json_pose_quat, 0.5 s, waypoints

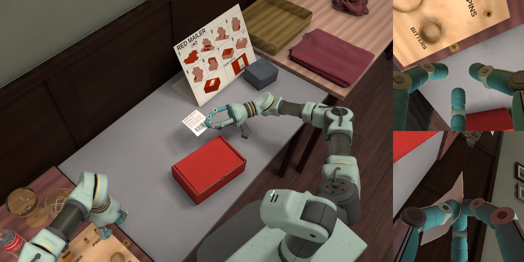R 568 -231 160, 33 94 -11, 8 8 99, 0, tips 0 -7 147, 7 4 146, -6 5 146. L 446 262 190, 1 0 -100, 97 25 1, 29, tips 0 23 146, 19 -11 146, -19 -11 146. Base. Camera -17 297 1185, 46 -37 -81, -63 -78 0
{"right": {"position": [0.568, -0.231, 0.160], "rotation": [0.100, 0.142, 0.730, 0.661], "gripper": 0.000, "thumb": [0.000, -0.007, 0.147], "index": [0.007, 0.004, 0.146], "middle": [-0.006, 0.005, 0.146]}, "left": {"position": [0.446, 0.262, 0.190], "rotation": [0.001, 0.612, 0.791, 0.003], "gripper": 0.029, "thumb": [0.000, 0.023, 0.146], "index": [0.019, -0.011, 0.146], "middle": [-0.019, -0.011, 0.146]}, "base": [0.000, 0.000, 0.000]}

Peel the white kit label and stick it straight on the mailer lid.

{"right": {"position": [0.477, -0.207, 0.154], "rotation": [0.076, 0.172, 0.721, 0.667], "thumb": [0.000, 0.001, 0.142], "index": [-0.001, -0.004, 0.141], "middle": [0.004, -0.003, 0.139]}, "left": {"position": [0.452, 0.161, 0.193], "rotation": [0.002, 0.612, 0.791, 0.002], "index": [0.019, -0.012, 0.146], "middle": [-0.019, -0.012, 0.146]}}
